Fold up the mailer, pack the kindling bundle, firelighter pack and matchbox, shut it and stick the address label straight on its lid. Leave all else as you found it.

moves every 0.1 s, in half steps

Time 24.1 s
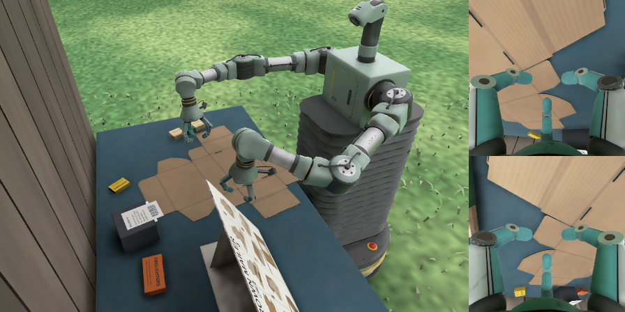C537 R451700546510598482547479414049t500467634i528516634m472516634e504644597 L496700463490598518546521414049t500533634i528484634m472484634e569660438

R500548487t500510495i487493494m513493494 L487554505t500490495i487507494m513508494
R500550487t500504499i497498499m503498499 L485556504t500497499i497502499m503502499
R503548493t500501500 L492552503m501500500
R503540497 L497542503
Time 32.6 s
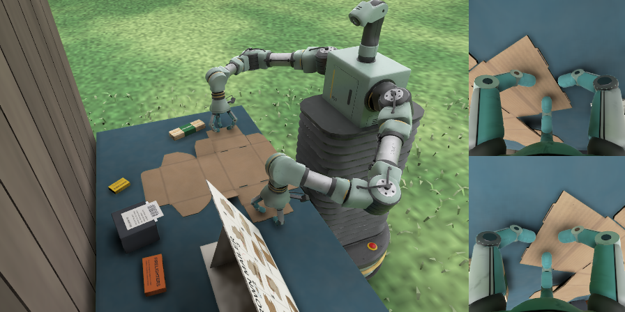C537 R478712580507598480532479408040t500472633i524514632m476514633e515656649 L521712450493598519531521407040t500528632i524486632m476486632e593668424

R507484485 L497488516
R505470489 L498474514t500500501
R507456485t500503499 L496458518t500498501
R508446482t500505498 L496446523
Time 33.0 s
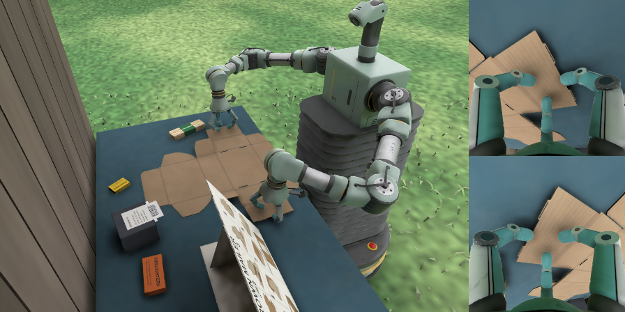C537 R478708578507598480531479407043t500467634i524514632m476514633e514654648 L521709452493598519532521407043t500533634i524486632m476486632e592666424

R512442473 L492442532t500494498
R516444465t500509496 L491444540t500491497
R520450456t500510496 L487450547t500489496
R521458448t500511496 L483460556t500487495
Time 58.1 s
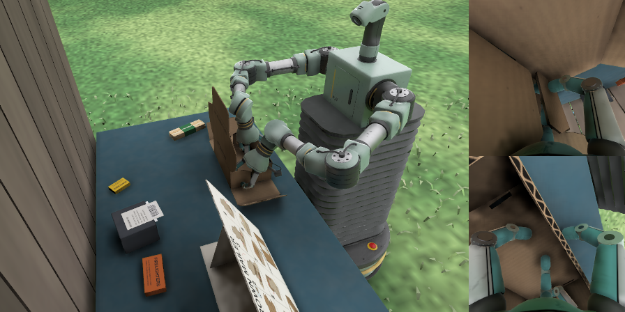C537 R510709529516599504572491432061t500465637i530517636m458518639e505650596 L496710485446583485528501404001t500510630i505495630m494495630e568655437

R518402508494500528500t500498501 Lt500483488
R516378507493500525500t500501499m507500499
R505392513494504517500m520497496
R492418523494506508500m522497495e501456527 Li481513479
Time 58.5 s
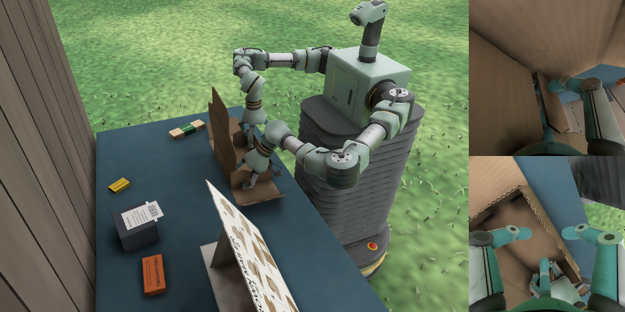C537 R511690530501600499572499431060t500465636i530517636m460519639e504637600 L496710485446583485528501404001t500510631i505495630m494495630e568655437

R469454548492514498500
R451478572489522495500m507499498
R437494594484528491500
R431498603483530490500
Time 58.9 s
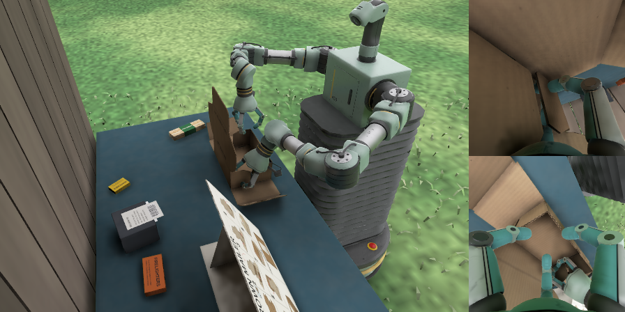C537 R502686543504600491562491422054t500465636i530517636m469517636e504637615 L496710485446583485528500404001t500510631i505495630m494495630e568655437

R429502608482532487500
R429502608483532488500t500502499i498499498m502499498
R429502608483532488500t500502500i497499499m503498499
R429500606483530490500t500507498i490495496m510494496
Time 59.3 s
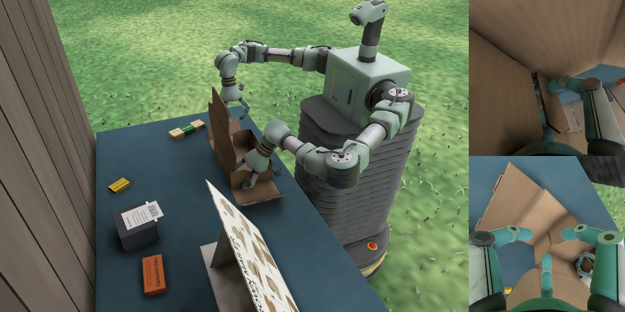C537 R489686563509597479544477413050t500467635i528516635m471516635e509642637 L496710485446583484528500404001t500510631i505495630m494495630e568655437

R434504600483530490500t500501498i500500499m501500499
R442510588484526491500t500503499i495497498m505497498
R457530564488520492500t500499499i502501500m498502500
R472550538491512496500t500501499i499499500m501500500
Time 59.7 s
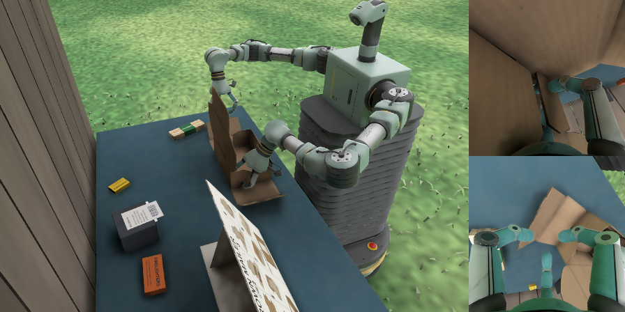C537 R479690578510594468529466410043t500469634i525514633m475514633e515646650 L496710485446583484528500404001t500510631i505495630m494495630e568655437

R486570516495506498500t500499500i498499499m502499499
R497574503496502498500t500504499i492495496m509495496 L504524495
R503554493t500503500i498499500m502498500
R505526489t500505499i497498500m503498500
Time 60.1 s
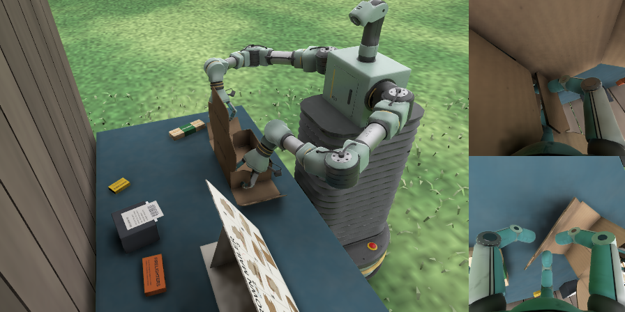C537 R478701578511593465527464411034t500472633i520512631m480512631e517654652 L496710485446583484528500404001t500510631i505495630m494495630e568655437

R505504485502500501500t500505500i500500502m500500502
R506496483504500502500t500503499i497498499m503498499
R506496483505500502500t500509495i488494493m512493493
R505496485505500502500t500504500i496498500m504498500
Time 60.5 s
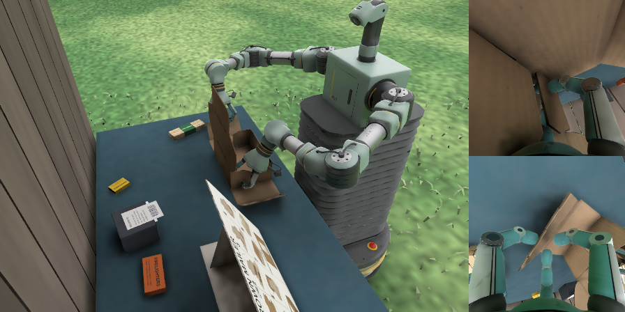C537 R479702576510594467528466410021t500479630i515509629m486508629e516654651 L496710485446583484528500404001t500510631i505495630m494495630e568655437

R504496486505500502500t500503501i498499502m502499502
R504496486505500502500t500501503i500500504m500500504
R506498487508500502500t500503501i498498502m502499502
R505498489508500502500t500505500i496498500m504498500
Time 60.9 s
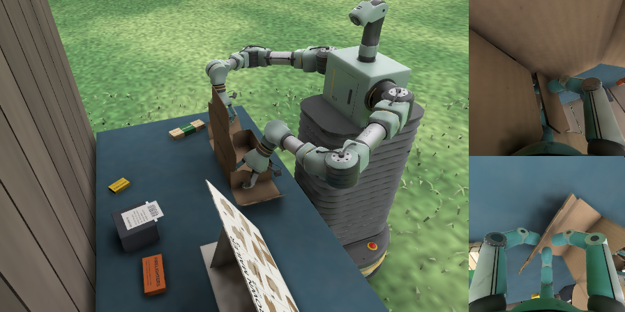C537 R480701574509595471528470409017t500481633i514508633m487508633e515653649 L496710485446583484528500404001t500510631i505495630m494495630e568655437

R505496489508500502500t500501500i496497500m504497500
R502496490507500503500t500504498i495497497m505497497
R503498488507500503500t500509494i489494491m511493491
R503498488507500503500t500515489i483490483m518490483
